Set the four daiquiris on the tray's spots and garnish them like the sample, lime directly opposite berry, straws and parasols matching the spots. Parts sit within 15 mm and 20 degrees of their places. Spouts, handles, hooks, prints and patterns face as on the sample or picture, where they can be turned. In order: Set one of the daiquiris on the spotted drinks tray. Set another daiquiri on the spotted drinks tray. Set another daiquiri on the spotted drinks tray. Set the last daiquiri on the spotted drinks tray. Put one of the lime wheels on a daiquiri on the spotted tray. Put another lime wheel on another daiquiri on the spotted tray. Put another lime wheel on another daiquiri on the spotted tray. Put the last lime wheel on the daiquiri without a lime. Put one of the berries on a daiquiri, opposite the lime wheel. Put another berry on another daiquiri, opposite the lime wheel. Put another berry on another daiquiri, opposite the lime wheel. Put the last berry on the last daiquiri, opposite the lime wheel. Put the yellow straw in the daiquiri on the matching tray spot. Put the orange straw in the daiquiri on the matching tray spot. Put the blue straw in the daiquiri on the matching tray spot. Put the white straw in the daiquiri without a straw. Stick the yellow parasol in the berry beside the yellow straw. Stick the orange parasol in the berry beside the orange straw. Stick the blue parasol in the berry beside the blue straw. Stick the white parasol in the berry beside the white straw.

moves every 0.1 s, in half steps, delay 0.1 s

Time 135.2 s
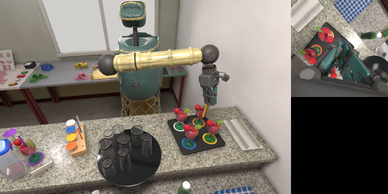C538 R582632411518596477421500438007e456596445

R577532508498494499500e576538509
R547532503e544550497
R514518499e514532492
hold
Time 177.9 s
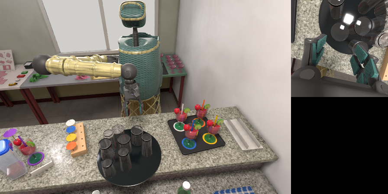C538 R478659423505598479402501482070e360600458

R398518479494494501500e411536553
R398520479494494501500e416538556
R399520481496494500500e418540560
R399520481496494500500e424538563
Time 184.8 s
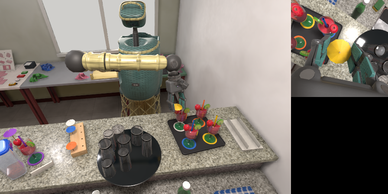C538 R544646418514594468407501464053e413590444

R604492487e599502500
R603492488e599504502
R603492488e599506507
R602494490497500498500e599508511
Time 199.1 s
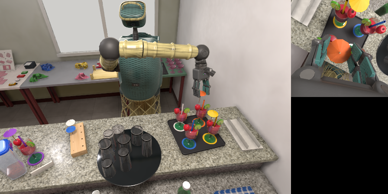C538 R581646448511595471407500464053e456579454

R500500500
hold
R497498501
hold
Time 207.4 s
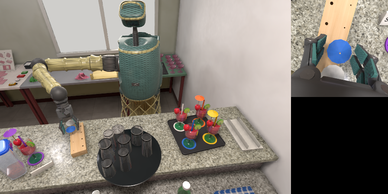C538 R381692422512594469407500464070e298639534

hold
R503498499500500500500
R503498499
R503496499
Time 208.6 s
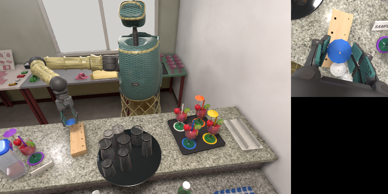C538 R388673422511594468405500469053e301631528

R604460491500526500500
R604462491499524497500e549444413
R604464491499524497500e557444411
R605466489501524498500e564440410
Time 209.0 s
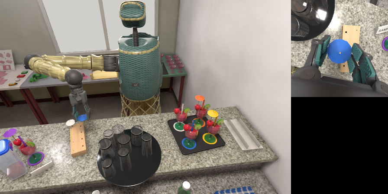C538 R410663419505594467401501488053e310619508

R605466489500524500500e568440415
R604466491500526500500e576440418
R604464491498526499500e583440422
R604466491499524497500e589442428
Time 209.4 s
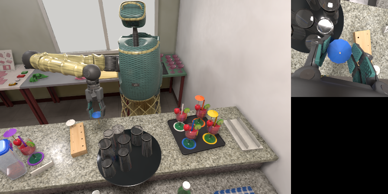C538 R433656417498594467400501507053e326605488

R606472492501524498500e597446430
R607474490500526500500e602446433
R607476490500524500500e604450442
R607478490499524497500e605456447
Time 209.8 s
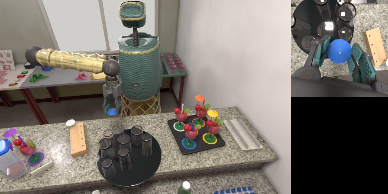C538 R456649415492594468404501527053e347593472

R606482492499524497500e610462450
R607484490498524499500e613464454
R610488490498524499500e617470459
R611490491498526499500e618474464
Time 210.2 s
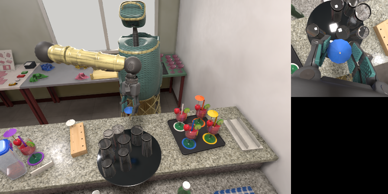C538 R480645412487594470411502545053e372584461

R610492492501526498500e618480469
R608496491499524497500e617484473
R607500490498524499500e617490478
R607500490498524499500e618494483
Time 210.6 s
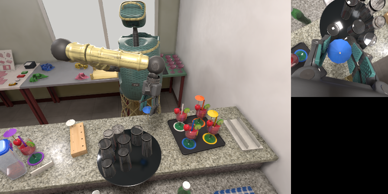C538 R504643410482595473421502561053e398579454

R610500490499524497500e619498489
R611500491498524499500e622504493
R608500491498524499500e620508496
R607500490498524499500e618512499
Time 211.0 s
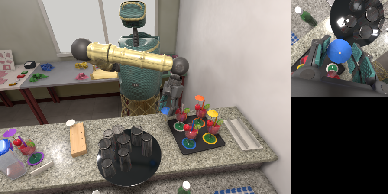C538 R528643408477595477434502575053e426578451

R601504492499520497500e611516502
R589508493498514499500e597520506
R564512495
R537514497498502499500
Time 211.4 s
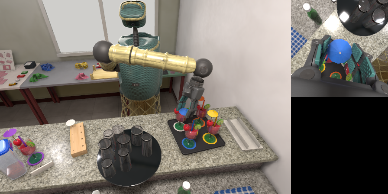C538 R551644406474595481447503585053e451582451

R514510497
hold
hold
hold
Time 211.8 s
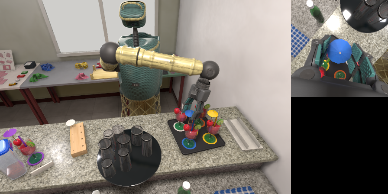C538 R556646405474595481448503585053e456584451

hold
hold
hold
R497500501
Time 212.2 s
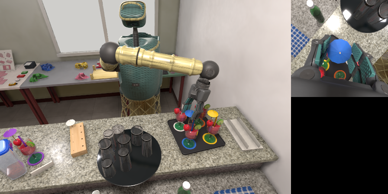C538 R556646405475595481448503585053e456584451

hold
hold
hold
R496512502500500500490
R492526505
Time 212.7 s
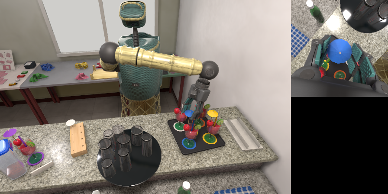C538 R555646405475595481448503585053e456584451

R493532503e491516488
R497532501
R500532500
R502526501
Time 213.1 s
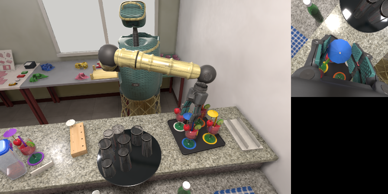C538 R554652405475595481448503585053e454586449

R502516501
hold
hold
hold
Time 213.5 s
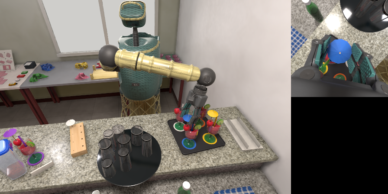C538 R555655406475595480448504585053e455587449

R498506499502500501517
hold
R500506500
hold
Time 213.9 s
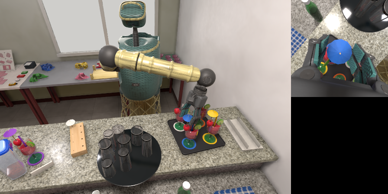C538 R554656406474595481448503585068e455587449

R499488502
R500470500e495492504
R494454501e491486506
R482444503e479474511
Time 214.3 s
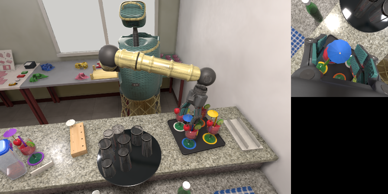C538 R554653405474595481448503585070e454586449

R455452508e455470508
R423472514e422472501
R402494515e401478498
R392510516e393484498
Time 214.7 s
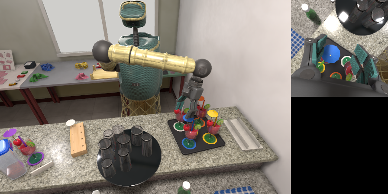C538 R545644407474595481448503585070e444580451

R394520517e395492499
R395522518e397496503
R395522518e398498506
R391522517e399502508
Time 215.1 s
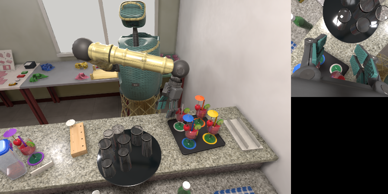C538 R522647411475595480448504585070e421578451

R391522517503500502500e401504512
R394522517e402506518
R395522518501502503500e403506520
R394522517501502503500e403510525
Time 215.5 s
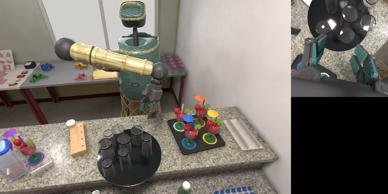C538 R498652415474595481447503585070e398578454

R394520517e402512529
R392520519e405514533
R394520517e405516536
R395522518e408520540
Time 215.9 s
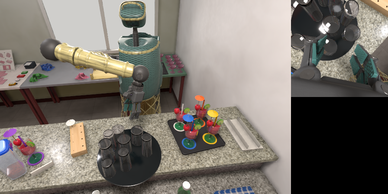C538 R474657419474595481448502585070e376581461

R396522516501500503500e407522544
R394520517e410526548
R395520518e409528552
R395520518e413530557
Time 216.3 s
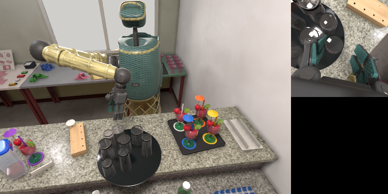C538 R451662423473594481448502585070e355586471

R396520516e413534562
R398520517503502502500e417538562
R395522518e422540567
R395522518501500503500e423544572
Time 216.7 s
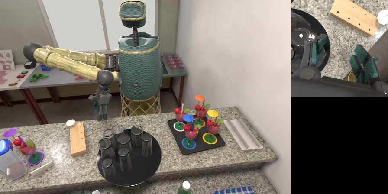C538 R427666427473595482448501585070e335594485

R394520517e424548578
R395520518e430550579
R396520516e433554583
R398520517501500503500e440556583
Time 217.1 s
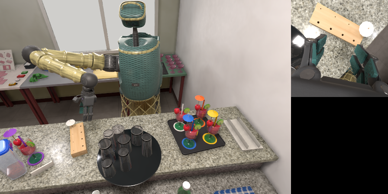C538 R404672431472594482448501585070e318604503

R401522517
R409522515
R430522511
R456522506
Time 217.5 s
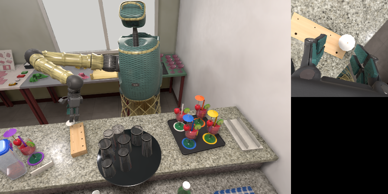C538 R382677435472594483448500585070e306617521

R478518501
R494508501
R502500501
hold
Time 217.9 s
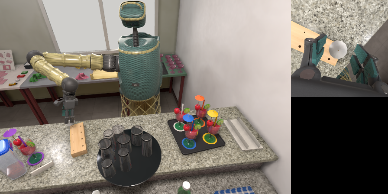C538 R375681436471594483448500585070e303621527

hold
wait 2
R503498499
R504498500
hold
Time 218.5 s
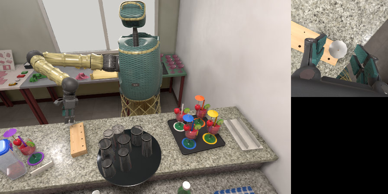C538 R375680436471594483448500585070e303621526

hold
hold
R499512502
R500524504
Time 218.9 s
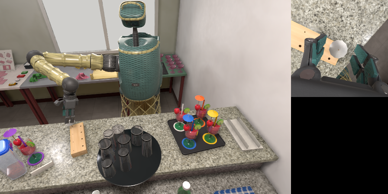C538 R375681436471594483448500585070e303621526

R501536503e498518496
R502544501
R502540501
R502528501
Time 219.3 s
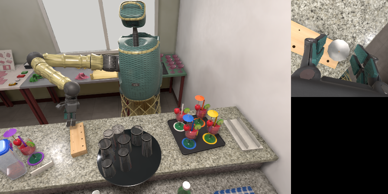C538 R375689436471594483448499585070e302624526

R502512501
hold
hold
R501500498500500500480
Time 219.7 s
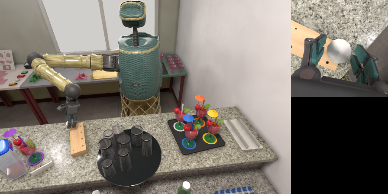C538 R375692437471594483448500585070e302625525

hold
hold
R502498501
R502490501
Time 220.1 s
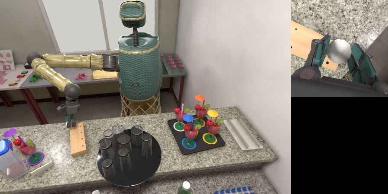C538 R375692436471594483448500585053e302625525

R502476501
R502458501
R504444500
R523434500
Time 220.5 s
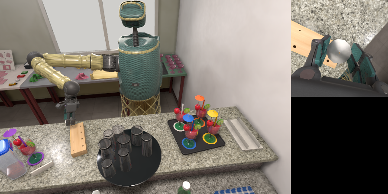C538 R375685437471594482448500585053e302623526

R551432501e521458466
R577442500e532450444
R595460502e542442432
R604472503e550438425
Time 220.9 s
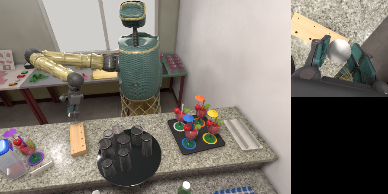C538 R387672437471594482448500585053e307615520

R607478502e554442423
R607480502499500497500e560444424
R605482501e566446428
R607482502e571448426
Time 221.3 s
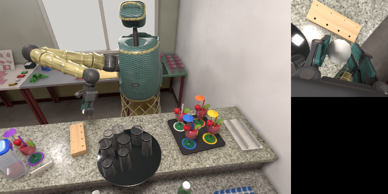C538 R411667437471594482448500585053e319601503

R606484504e574452428
R606482504e578452433
R605482501499500497500e583456438
R605482501e588458441
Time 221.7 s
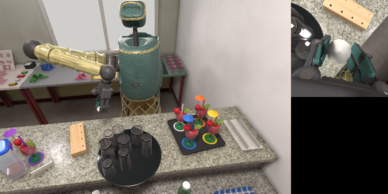C538 R434663438471594482448500585053e336590487

R607482502e588462444
R607480502498500499500e593464447
R607480502e593466451
R606482504499500497500e594470457
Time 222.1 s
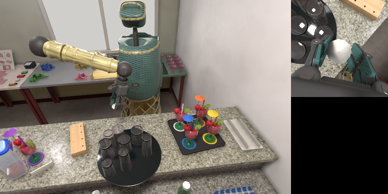C538 R457659438471594482448501586053e356581474

R604482503499500497500e594474461
R605482501e596476465
R605482501e598478471
R607482502e598482473
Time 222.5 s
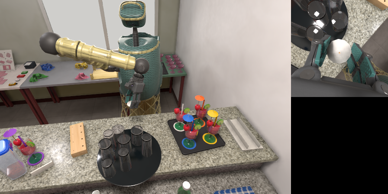C538 R480655438472594482449502586053e378574465

R606482504498500499500e596484477
R604482503e596486481
R604482503499500497500e595488486
R604482503e595490490
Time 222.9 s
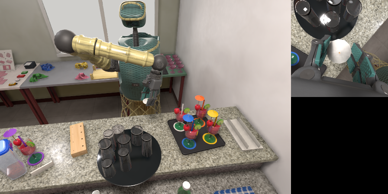C538 R504651439472594481449502586053e401570459

R604480503e596494493
R604482503498500499500e596496496
R605482501e597498499
R601484503e593502501
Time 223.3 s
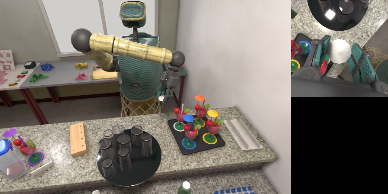C538 R527647439473594481449502586053e422569458

R594490504e587504504
R574498501497498498500e568506504
R549506500e544508501
R523508500
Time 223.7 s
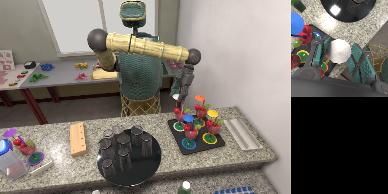C538 R546645439473594480448504586053e442570458

R507504500
hold
hold
hold
hold
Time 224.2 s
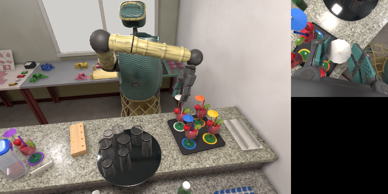C538 R548646439474594479448504585053e445570458

R497500501
hold
hold
R500500500
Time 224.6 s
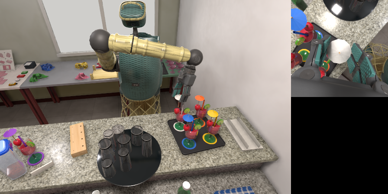C538 R547646439474594479448504585053e445570458

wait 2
R493512503500500500490
R490526505
R493532503e497512489
R497532501e500516488
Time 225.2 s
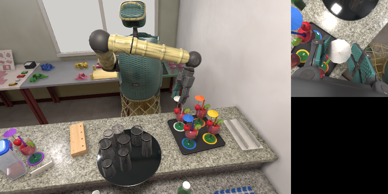C538 R546650440474594479448504585053e444571458

R500530500e504514490
R500526500
R500516500
hold
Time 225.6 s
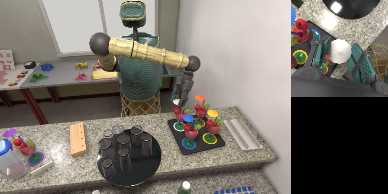C538 R546655440474594479448504585053e444573456

hold
hold
R500508500502500501518
hold
hold
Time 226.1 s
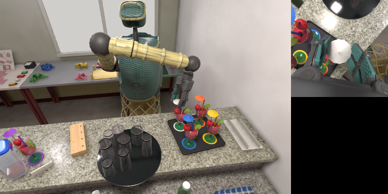C538 R546656440474594480448504585057e445573456

hold
R499488502
R500472500
R501458506e494486510
